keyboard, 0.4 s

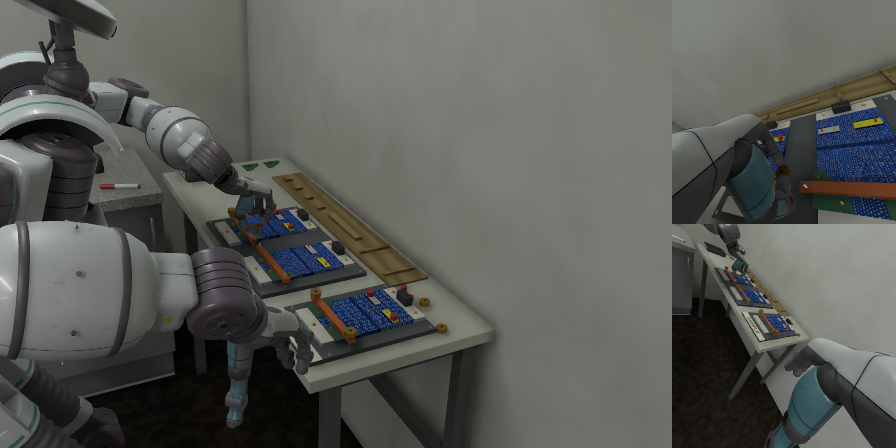R -88 630 791, 0 100 1, 51 -1 86, 119, tips 21 -14 152, 30 130 154, 6 130 155. L -188 758 1592, 5 100 4, -58 6 -81, 7, tips 24 -38 133, 26 -77 135, 9 -55 79. Base. Camera 824, 1 42 91, 100 -2 0

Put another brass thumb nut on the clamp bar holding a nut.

L> a17 f16 w28 q5 x7
